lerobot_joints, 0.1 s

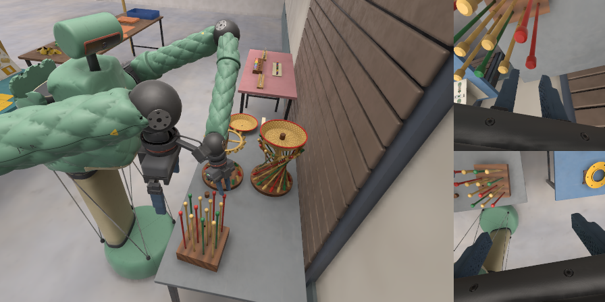R joints 19 117 3 117 123 -97 25, 495 -550 1447, 0 0 -100, 0 -100 0, 110. L joints 119 0 -118 108 -89 47 67, 617 -271 1117, 25 -22 -94, 66 75 0, 29. Torso joints 783. Base. Camera 632 -890 1868, -2 75 -66, 100 8 5
{"right_j1.pos": 18.9, "right_j2.pos": 116.9, "right_j3.pos": 2.5, "right_j4.pos": 117.0, "right_j5.pos": 123.1, "right_j6.pos": -97.1, "right_j7.pos": 25.2, "right_grip.pos": 100, "left_j1.pos": 118.9, "left_j2.pos": -0.1, "left_j3.pos": -118.2, "left_j4.pos": 108.3, "left_j5.pos": -88.8, "left_j6.pos": 46.8, "left_j7.pos": 66.6, "left_grip.pos": 26, "t1.pos": 782.7, "forward.pos": 0.0, "left.pos": 0.0, "turn_left.pos": 0.0}

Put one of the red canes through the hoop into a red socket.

{"right_j1.pos": 18.7, "right_j2.pos": 117.0, "right_j3.pos": 2.6, "right_j4.pos": 116.9, "right_j5.pos": 123.1, "right_j6.pos": -97.1, "right_j7.pos": 25.2, "right_grip.pos": 100, "left_j1.pos": 118.5, "left_j2.pos": -0.3, "left_j3.pos": -118.5, "left_j4.pos": 108.2, "left_j5.pos": -89.4, "left_j6.pos": 46.6, "left_j7.pos": 67.0, "left_grip.pos": 26, "t1.pos": 782.5, "forward.pos": 0.1, "left.pos": -0.1, "turn_left.pos": 0.0}
